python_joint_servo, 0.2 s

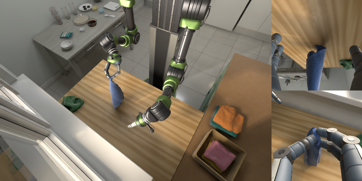R joints -5 -12 140 48 -89 64, 485 -76 1122, 79 26 -56, 39 -91 13, 0, tips 0 -6 142, 12 7 145, -12 6 144. L joints 11 19 96 37 -87 165, 590 205 1011, -15 -38 -91, 94 -35 -1, 126, tips 0 73 146, 12 -71 147, -12 -71 147. Torso joints 708. Base. Camera 820 407 1833, -40 -35 -85, -57 82 -7
right.servo_j([-0.089, -0.202, 2.437, 0.846, -1.554, 1.115])
right.gripper.move(0.000)
right.move_thumb(0.000, -0.006, 0.142)
right.move_index(0.012, 0.007, 0.145)
right.move_middle(-0.012, 0.006, 0.144)
left.servo_j([0.195, 0.330, 1.673, 0.645, -1.519, 2.873])
left.gripper.move(0.126)
left.move_thumb(0.000, 0.073, 0.146)
left.move_index(0.012, -0.071, 0.147)
left.move_middle(-0.012, -0.071, 0.147)
torso.move(0.708)
base.move(0.000, 0.000, 0.000)

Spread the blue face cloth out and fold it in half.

right.move_thumb(0.000, 0.008, 0.134)
right.move_index(0.012, -0.004, 0.139)
right.move_middle(-0.012, -0.004, 0.139)
left.move_thumb(0.000, 0.072, 0.146)
